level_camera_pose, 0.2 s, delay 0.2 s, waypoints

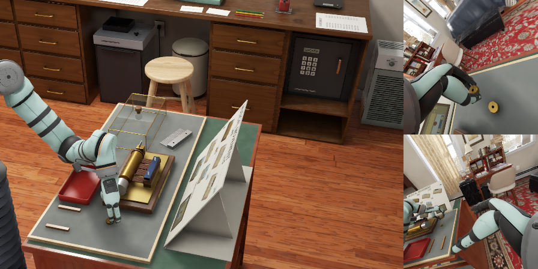R -531 881 825, 50 41 77, 81 11 -58, 81, tips 13 -10 103, 18 89 104, 3 90 105. L -215 1023 1021, 1 100 0, -39 0 92, 16, tips 12 -23 104, 17 -52 105, 3 -52 105. Base. Camera 1894, 2 58 81, 100 -4 0
R367720456550541577581511442081t500500500i500500500m500500500 L446756505501600500461500592016t500500500i500500500m500500500 B500500500

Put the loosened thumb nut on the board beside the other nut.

R367720456549541577581511442081 L431761505500600500516500599001t501490497i500504499m501505498
